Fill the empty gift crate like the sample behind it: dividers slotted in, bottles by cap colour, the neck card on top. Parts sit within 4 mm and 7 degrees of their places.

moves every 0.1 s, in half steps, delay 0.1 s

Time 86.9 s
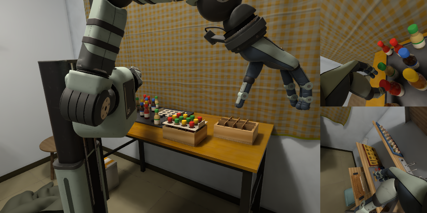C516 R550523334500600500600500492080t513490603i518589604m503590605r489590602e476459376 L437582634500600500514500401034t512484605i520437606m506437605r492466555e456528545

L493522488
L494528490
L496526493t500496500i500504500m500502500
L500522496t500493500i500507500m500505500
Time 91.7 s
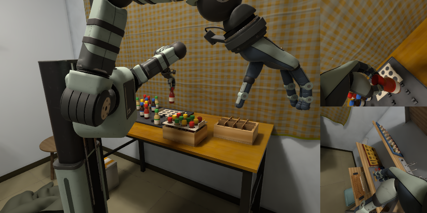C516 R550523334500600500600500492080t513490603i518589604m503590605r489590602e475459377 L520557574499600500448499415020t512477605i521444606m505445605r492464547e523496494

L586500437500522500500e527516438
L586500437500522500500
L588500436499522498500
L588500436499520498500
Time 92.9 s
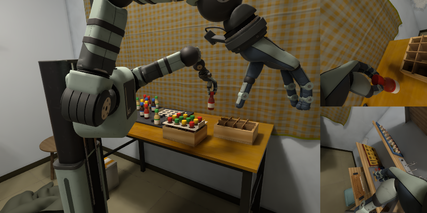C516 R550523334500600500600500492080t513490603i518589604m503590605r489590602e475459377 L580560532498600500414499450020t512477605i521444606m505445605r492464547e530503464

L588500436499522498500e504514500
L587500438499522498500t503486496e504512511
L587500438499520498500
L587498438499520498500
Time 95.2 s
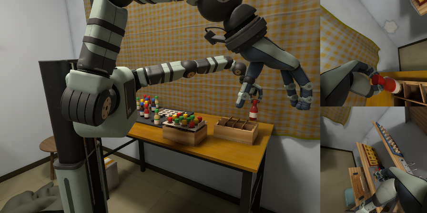C516 R550523334500600500600500492080t513490603i518589604m503590605r489590602e475459377 L625566501498600500401498484020t513477605i521444606m505446605r492464547e532518489

hold
hold
hold
L489502502e501494490
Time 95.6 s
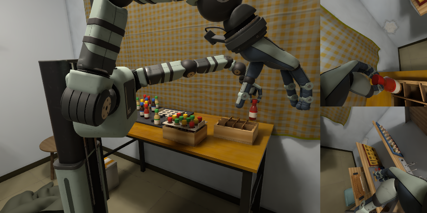C516 R550523334500600500600500492080t513490603i518589604m503590605r489590602e475459377 L625566501498600500401498484020t513477605i521444606m505446605r492464547e532517489

L487506505e502488483
L490510503e501492486
L493514500e501500490
L494522497e504510491
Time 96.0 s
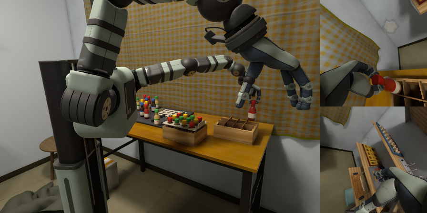C516 R550523334500600500600500492080t513490603i518589604m503590605r489590602e475459377 L624569502499600499401498484020t513477605i521444606m505446605r492464547e532515485

L495526499
L495524499
L495518499
L493508500
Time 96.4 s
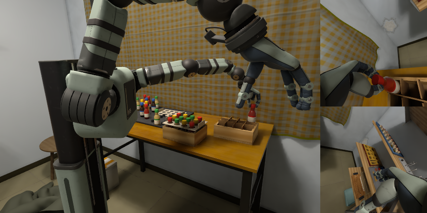C516 R550523334500600500600500492080t513490603i518589604m503590605r489590602e475459377 L624574502498600499401498484020t513477605i521444606m505446605r492464547e533517484

L495500499
hold
hold
L494516497t501487496
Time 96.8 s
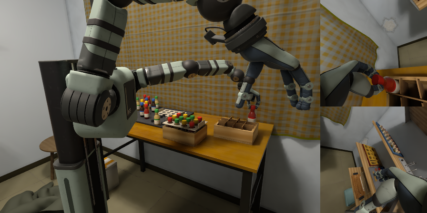C516 R550523334500600500600500492080t513490603i518589604m503590605r489590602e475459377 L624575502499600499401498484020t513477605i521444606m505446605r492464547e533518484

L494536497
L496548498
L497552499500498500500
L497540499
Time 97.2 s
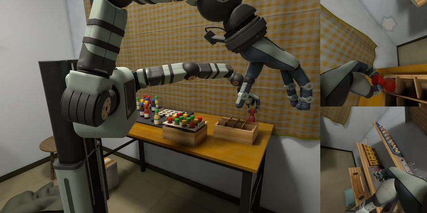C516 R550523334500600500600500492080t513490603i518589604m503590605r489590602e475459377 L624584502498600499401498484020t512477604i521444606m505446605r492464547e534523483

L495526499t502490498i498508498m500503499
L495514499t501496499i499503499m500501499
Lt500501500i500499500m500499500
hold
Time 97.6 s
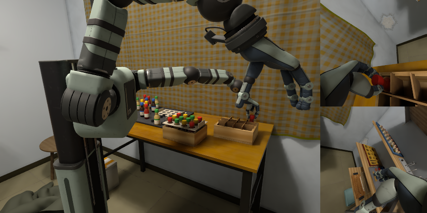C516 R550523334500600500600500492080t513490603i518589604m503590605r489590602e475459377 L624589502498600499401498484021t512478605i520444606m505445605r492464547e534526484

Li500499500m500499500
L495500499t500501500i500499500m500499500
Lt500503500i500497500m500496500
Lt501507500i500493500m500493500r500501502
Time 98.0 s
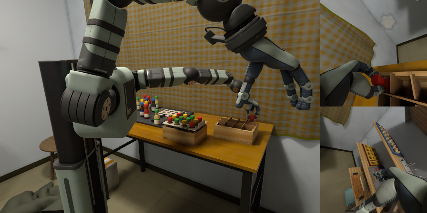C516 R550523334500600500600500492080t513490603i518589604m503590605r489590602e475459377 L624590502498600499401498484024t511480605i520442606m505444605r492464547e534526484

Lt501505500i500495499r500501504
Lt501502500r500500505
L495494499r500501505
L495482499r500501504
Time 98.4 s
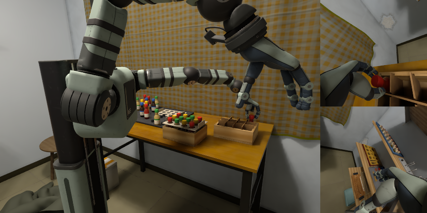C516 R550523334500600500600500492080t513490603i518589604m503590605r489590602e475459377 L624590502498600499401498484035t512485605i520437605m505437605r492465550e534526484

L494466497r500501503
L488448500
L478442506r500500501
L456458516501494502500e500456452
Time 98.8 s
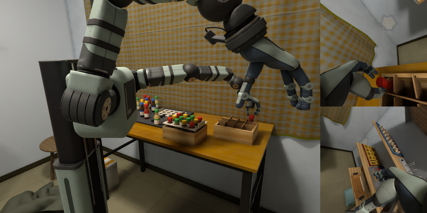C516 R550523334500600500600500492080t513490603i518589604m503590605r489590602e475459377 L623581503498600499401498484035t512484605i520437605m505437605r492466555e534517480

L436476525501488502500e500466431
L428484532500484500500e496474433
L415490540500482500500e494480441
L401498548501482502500e492480454
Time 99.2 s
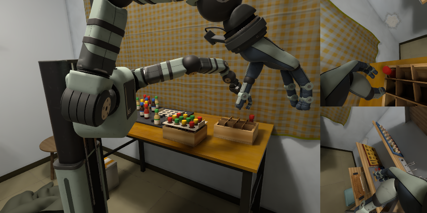C516 R550523334500600500600500492080t513490603i518589604m503590605r489590602e475459377 L610576509499600499403498474035t512484605i520437605m505437605r492466555e533510465

L397500550501480502500e492488463
L396502548501480502500e496496472
L399502549501480502500e495494484
L401502548501480502500e498494497
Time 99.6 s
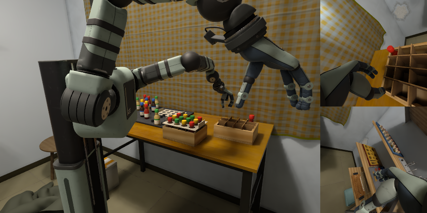C516 R550523334500600500600500492080t513490603i518589604m503590605r489590602e475459377 L588576520499600500408499460035t512484605i520437605m505437605r492466555e531508458

L401500548500482500500
L398500547500482500500
L398500547501480502500
L401500548501480502500e501492525
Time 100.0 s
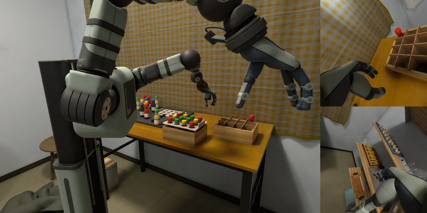C516 R550523334500600500600500492080t513490603i518589604m503590605r489590602e475459377 L566576530499600500415499447035t512484605i520437605m505437605r492466555e530505461

L401498548500480500500e500492537
L401500548498480501500e499490547
L401500548499482503500e498488552
L400500546500482500500e496488558
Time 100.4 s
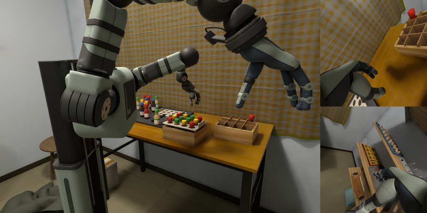C516 R550523334500600500600500492080t513490603i518589604m503590605r489590602e475459377 L547576540499600499423499436035t512484605i520437605m505437605r492466555e530503468

L400498546500480500500
L401498548500480500500
L402500547500482500500
L400500546500482500500e478490575
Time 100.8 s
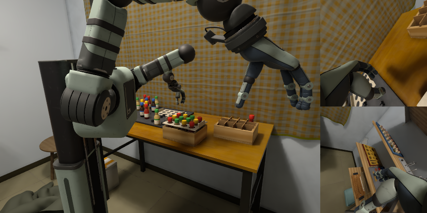C516 R550523334500600500600500492080t513490603i518589604m503590605r489590602e475459377 L522576552499600499434499425035t512484605i520437605m505437605r492466555e527498487

L400500546501480502500e472496576
L401500545500480500500e464496578
L401498545500482500500e459496577
L402498547500482500500
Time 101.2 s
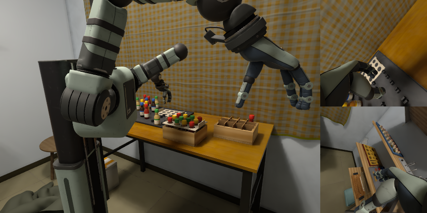C516 R550523334500600500600500492080t513490603i518589604m503590605r489590602e476459376 L500577563499600499446499416035t512484605i520437605m505437605r492466555e518497505

L402498547502480499500
L400498546502480499500
L401498545501482502500
L402500547501480502500
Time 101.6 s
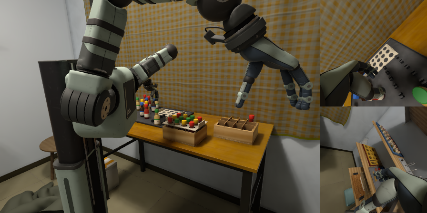C516 R550523334500600500600500492080t513490603i518589604m503590605r489590602e476459376 L479577573499600499459499409035t512484605i520437605m505437605r492466555e506497521

L402500547502480499500
L401498545502482499500
L400498546502480499500
L400498546500480500500
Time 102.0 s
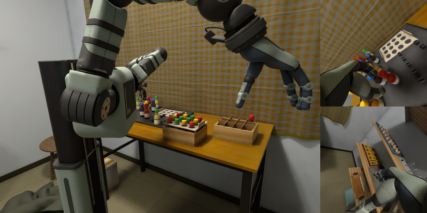C516 R550523334500600500600500492080t513490603i518589604m503590605r489590602e476459376 L457577584499600500473499404035t512484605i520437605m505437605r492466555e492502533

L400498546500480500500
L402498547503480501500
L401498548503482501500
L401500545502482499500
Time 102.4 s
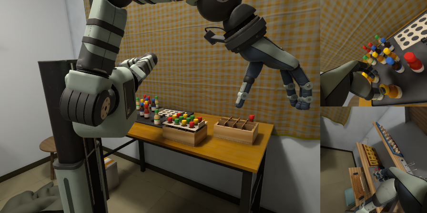C516 R550523334500600500600500492080t513490603i518589604m503590605r489590602e476459376 L435577595499600500488499401035t512484605i520437605m505437605r492466555e477510541

L408506541502482499500
L428514535503486501500e447568517
L460526518503492501500
L486526504
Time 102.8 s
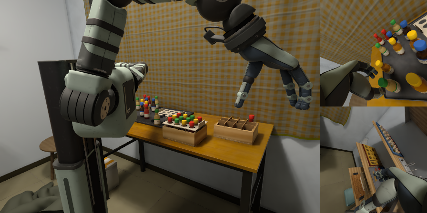C516 R550523334500600500600500492080t513490603i518589604m503590605r489590602e476459376 L418580604499600499499499400035t512484605i520437605m505437605r492466555e465523545

L499514498
hold
hold
L499500498
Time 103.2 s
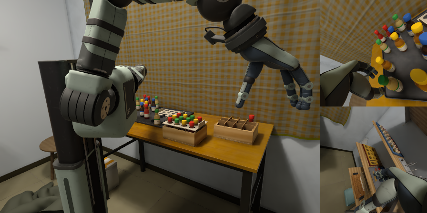C516 R550523334500600500600500492080t513490603i518589604m503590605r489590602e476459376 L417582604499600500500500400035t512484605i520437605m505437605r492466555e465523545

hold
hold
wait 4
L501498497
hold
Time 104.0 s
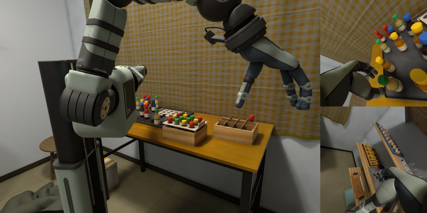C516 R550523334500600500600500492080t513490603i518589604m503590605r489590602e476459376 L417583604499600500500500400035t512484605i520437605m505437605r492466555e465523544

hold
L500502500
L501510506499500498500
L503516510
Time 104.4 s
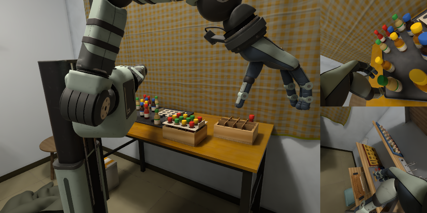C516 R550523334500600500600500492080t513490603i518589604m503590605r489590602e476459376 L418584604500600500500500400035t512484605i520437605m505437605r492466555e465523545

L501522506
L500522500t500498500i500501500m500501500
L499520498t500495500i500504500m500505500
L499514498t500495500
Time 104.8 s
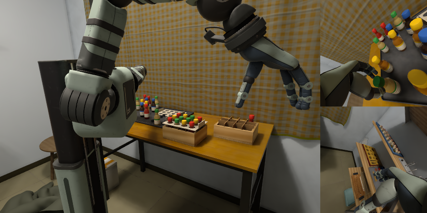C516 R550523334500600500600500492080t513490603i518589604m503590605r489590602e476459376 L418589605500600500500500400032t513483605i520438605m505439605r492466555e465524545

L499508498t500495500i500504500m500505500
Lt500495500i500504500m500505500
Lt500495500i500504500m500505500
Lt500501500i500504500m500499500
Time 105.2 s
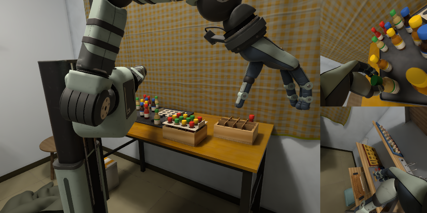C516 R550523334500600500600500492080t513490603i518589604m503590605r489590602e476459376 L418590605500600500500500400023t513478605i520443605m505443606r492466555e465524545

Li499504500
Lt500494499i499501500m500503499
Lt501488497i499502499m500506498r500500498
Lt501490498i500501500m500505499
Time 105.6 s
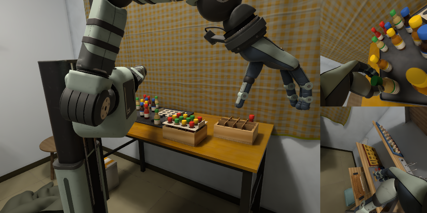C516 R550523334500600500600500492080t513490603i518589604m503590605r489590602e476459376 L418590605500600500500500400022t513478605i520444605m505443605r492466555e465524545

L496496498t501490498i500503499m500505499r500500497
L497492499
L499476498i499504499m500506498r500500498
L501454497r500500498e505500501
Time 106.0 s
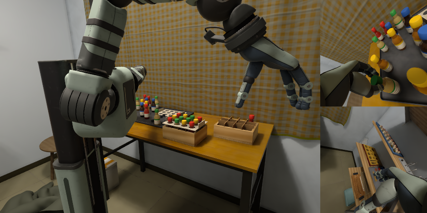C516 R550523334500600500600500492080t513490603i518589604m503590605r489590602e476459376 L418588606500600500500500400021t513477605i520444605m505443606r492466552e465524545

L504428495r500500498e507500500
L510412494
L521418493t500489497m499506498r500500498
L529432490t500488497i500505499m499507498e520466495
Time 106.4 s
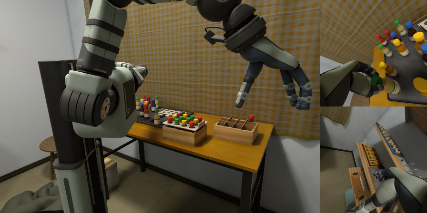C516 R550523334500600500600500492080t513490603i518589604m503590605r489590602e476459376 L421571605500600500500500400021t513477605i520444605m505443606r492466549e467523544

L535438489t500487496m500508497r500499498e531444489
L553438483500508500500e540426482
L569436476500520500500e544418472
L585448472500524500500r499499499e551418464
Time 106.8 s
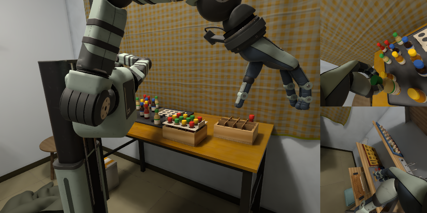C516 R550523334500600500600500492080t513490603i518589604m503590605r489590602e476459376 L433558601500600500493500400021t513477605i521444605m506443606r492465548e476507540

L596468470500524500500e557426455
L601484472500522500500e559434450
L603492471497520499500e554440446
L604496468497520499500e549444442
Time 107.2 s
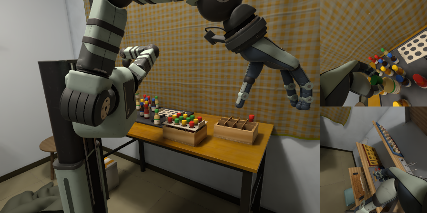C516 R550523334500600500600500492080t513490603i518589604m503590605r489590602e476459376 L456554595500600500476500403021t513477604i521444605m506443606r491464547e489492529

L602498469500520500500e541448439
L602496469500520500500e544466445
L601496467500520500500
L601498467500520500500
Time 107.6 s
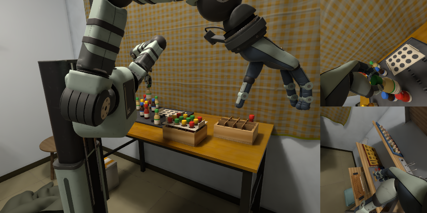C516 R550523334500600500600500492080t513490603i518589604m503590605r489590602e476459376 L476553589500600500463500407020t513477604i521444605m506443606r491464547e496485519

L601496467500520500500
L599496464500520500500
L597496460500520500500
L597496456499520498500e543510450
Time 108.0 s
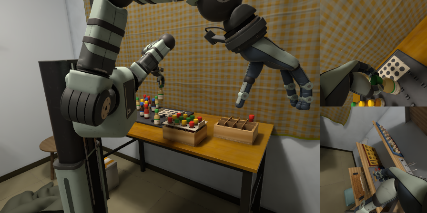C516 R550523334500600500600500492080t513490603i518589604m503590605r489590602e476459376 L502554581499600500448499415020t513477604i521444605m506443606r491464547e509484506

L596496454499520498500
L595496452500520500500
L594496451502520499500
L592496447501520497500
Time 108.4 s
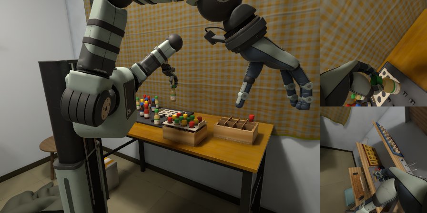C516 R550523334500600500600500492080t513490603i518589604m503590605r489590602e475459376 L524553570499600500435499424020t513477604i521444605m506443606r491464547e517486494

L590496444499520498500e527512450
L589496442500520500500
L588498440500520500500
L587496438500520500500
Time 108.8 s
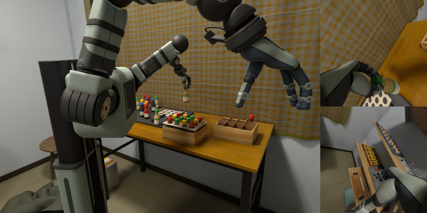C516 R550523334500600500600500492080t513490603i518589604m503590605r489590602e475459377 L544554558499600500424499435020t513477604i521444605m506443606r491464547e522488482

L586494437499520498500
L586496437499520498500e516516459
L585496439502520499500
L587496438502520499500
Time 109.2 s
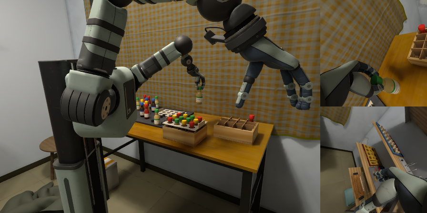C516 R550523334500600500600500492080t513490603i518589604m503590605r489590602e475459377 L564553544499600500415499447020t513477604i521444605m506443606r491464547e525491473

L587496438499520498500
L586496437499520498500
L586496437500520500500
L587496438500518500500e510522497
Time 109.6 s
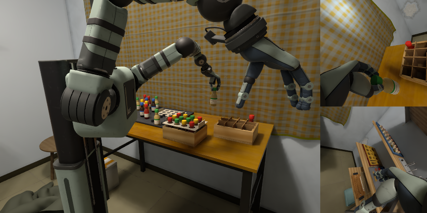C516 R550523334500600500600500492080t513490603i518589604m503590605r489590602e475459377 L584553530499600500408499461020t513477604i521444605m506443606r491464547e526493469

L585496439500518500500
L587496438499520498500
L585496439501520497500
L582498441501520497500
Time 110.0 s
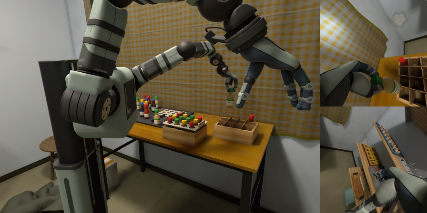C516 R550523334500600500600500492080t513490603i518589604m503590605r489590602e475459377 L604553517499600500403499475020t513477604i521444605m506443606r491464547e528498472

L575502445499518498500
L548514463499512498500
L519522485
L503516494t501488497i499505498r500499500
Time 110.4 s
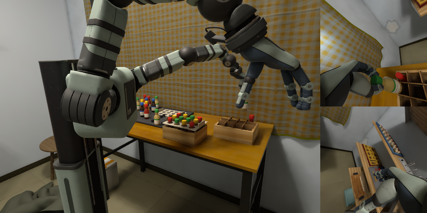C516 R550523334500600500600500492080t513490603i518589604m503590605r489590602e475459377 L615557509499600500401499484020t513477604i521444605m506443606r491464547e530503479

hold
L496498498
hold
hold
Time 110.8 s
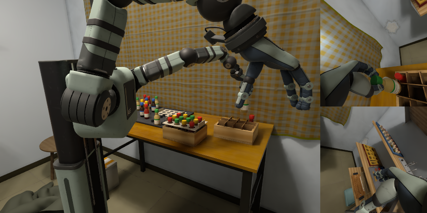C516 R550523334500600500600500492080t513490603i518589604m503590605r489590602e475459377 L615558509499600500401499484020t513477605i520445605m506443605r491463547e530504478

hold
hold
hold
hold
